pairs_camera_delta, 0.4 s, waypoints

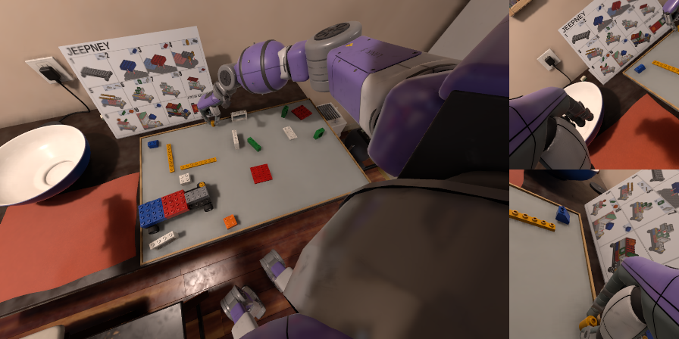R -170 -192 683, 0 48 88, -98 -18 10, 4, tips 15 32 124, 16 58 126, 7 44 71, -10 41 63. L -512 106 299, 0 49 87, 19 86 -48, 96, tips 15 12 123, 21 -106 124, 4 -106 125, -13 -107 122. Base. Head -41 61. Camera 534, 0 -48 -87

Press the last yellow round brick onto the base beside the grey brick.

R: position x=-1 y=-10 z=-19 grip=-3 thumb thumb_x=+1 thumb_y=+12 thumb_z=-3 index index_x=+1 index_y=-11 index_z=-4 middle middle_x=+0 middle_y=+0 middle_z=-4 ring ring_x=+0 ring_y=+1 ring_z=-4 | base forward=+0 left=+0 turn_left=+0.0
